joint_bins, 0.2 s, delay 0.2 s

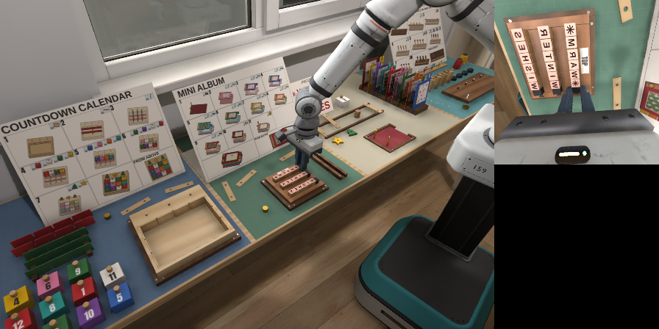R joints 53 51 98 0 31 137, 397 -447 779, 0 0 -100, -18 -98 0, 14. Torso joints 504. Base. Camera 1018 -24 1416, -51 -56 -65, -72 69 -3

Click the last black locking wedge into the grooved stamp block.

128 128 128 128 128 128 15 128 128 128 128
